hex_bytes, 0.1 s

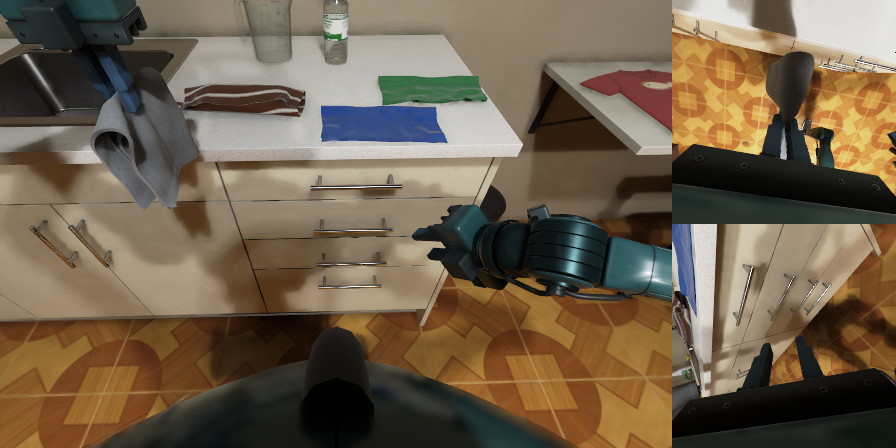R 148 400 317, -37 70 61, 63 67 -39, 33. L -261 189 375, -1 100 7, 100 1 -1, 9. Base. Head 0 48. Camera 1269, 0 74 67, 100 0 0

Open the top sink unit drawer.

82A7D08257EA82471DB377F07FC7EF800800800F21800800800800800
